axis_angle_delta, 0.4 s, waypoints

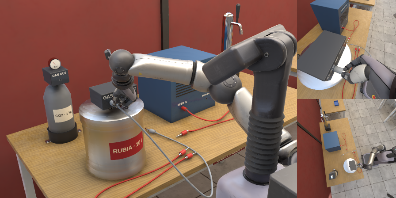R 562 103 298, 54 41 -73, 0 -87 -49, 0, tips 11 38 102, 13 53 106, 5 37 60, -8 34 54. Base. Camera -356 485 749, 80 -44 -41, -50 -87 -4

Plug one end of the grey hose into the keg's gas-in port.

position: 0.8 0.2 0.2; rotation: 0.28 -0.94 0.21 1.0; thumb: 0.7 2.8 -1.8; index: 0.9 -3.8 -2.2; middle: 0.0 0.0 -0.4; ring: 0.0 0.0 -0.3
base: 0.0 0.0 0.0
